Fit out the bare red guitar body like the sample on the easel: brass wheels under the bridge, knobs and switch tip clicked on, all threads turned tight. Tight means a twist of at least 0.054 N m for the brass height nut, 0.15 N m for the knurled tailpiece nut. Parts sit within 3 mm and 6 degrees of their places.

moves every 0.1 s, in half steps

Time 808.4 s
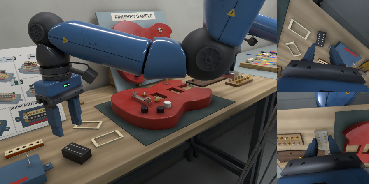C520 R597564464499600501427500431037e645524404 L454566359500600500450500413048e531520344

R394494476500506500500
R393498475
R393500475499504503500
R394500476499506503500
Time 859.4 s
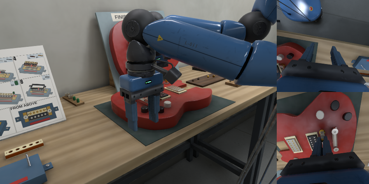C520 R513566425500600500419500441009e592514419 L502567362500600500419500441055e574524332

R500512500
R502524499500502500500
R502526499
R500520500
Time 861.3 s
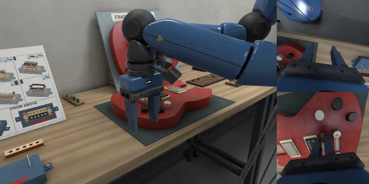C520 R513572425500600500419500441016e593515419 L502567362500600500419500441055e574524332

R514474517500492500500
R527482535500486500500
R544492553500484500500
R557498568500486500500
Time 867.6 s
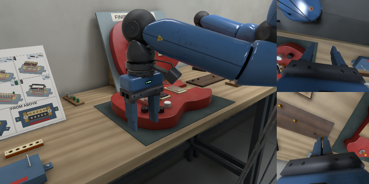C520 R577566504500600500462500407009e620521437 L502567362500600500419500441055e574524332

R426502417498516501500
R426500417500516500500
R426500417500516500500
R425500415498516501500
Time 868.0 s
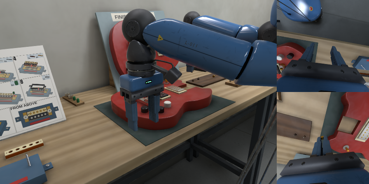C520 R559566484500600501450501414009e617522431 L502567362500600500419500441055e574524332

R426500417498516501500
R426500417498516501500
R426500417498516501500
R426500417500516500500
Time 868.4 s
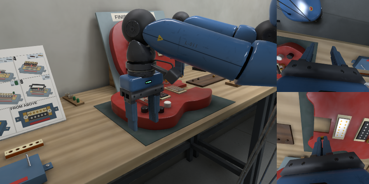C520 R544566467500600500441500420009e612521428 L502567362500600500419500441055e574524332

R425498418501516502500
R425498418499516503500
R426498417498516501500
R428500418498516501500
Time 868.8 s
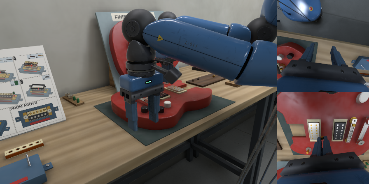C520 R526566447500600500430500429009e602518425 L502567362500600500419500441055e574524332

R430500422498516501500
R436500427500514500500
R453498447500514500500
R472498468498514501500
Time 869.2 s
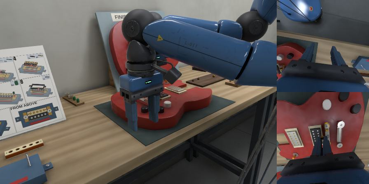C520 R513566433500600501423501436009e591513421 L502567362500600500419500441055e574524332

R486500485
R493500493499504503500
hold
R502498499500500500500
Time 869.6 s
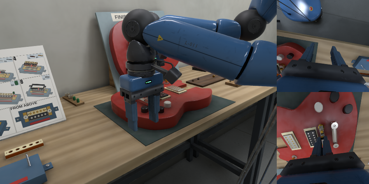C520 R510566429499600500419499441009e590513420 L502567362500600500419500441055e574524332

hold
hold
R500500500
hold
hold
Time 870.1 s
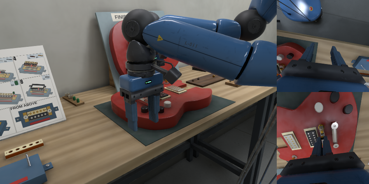C520 R510566429500600500419500441009e590513420 L502567362500600500419500441055e574524332

R500512500
R500524500
R502526499
R502522499
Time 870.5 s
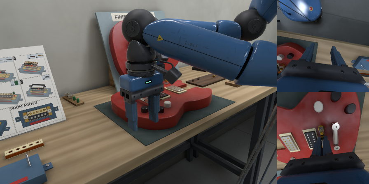C520 R510570429500600500419500441009e590513420 L502567362500600500419500441055e574524332

R500516500
R500510500
R500506500
R500504500
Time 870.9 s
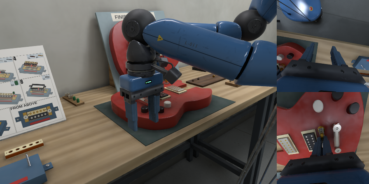C520 R510573429500600500419500441009e590513420 L502567362500600500419500441055e574524332

hold
hold
R500500500500500500507
hold
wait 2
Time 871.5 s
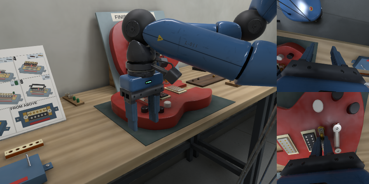C520 R510573429500600500419500441016e590513420 L502567362500600500419500441055e574524332

hold
hold
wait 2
R500484500500504500500
R505470504500510500500
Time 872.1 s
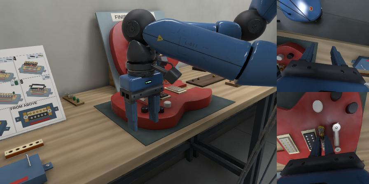C520 R510571429499600500418500443016e590513420 L502567362500600500419500441055e574524332

R518472517500518500500
R534484533500524500500
R554492553500528500500
R568498568500528500500
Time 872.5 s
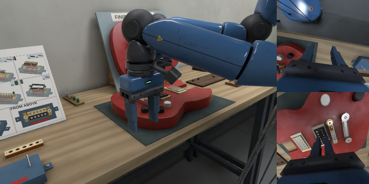C520 R519567438499600500409499459016e596516422 L502567362500600500419500441055e574524332

R575500575500528500500
R576500577499528498500
R578500578501528497500
R576500577502528499500
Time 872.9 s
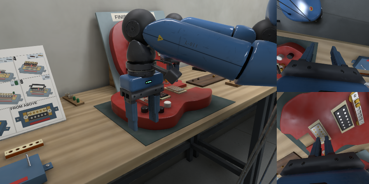C520 R536567455500600500402500479016e608520425 L502567362500600500419500441055e574524332

R576500577502528499500
R578500578502528499500
R578500578500528500500
R576500577500528500500
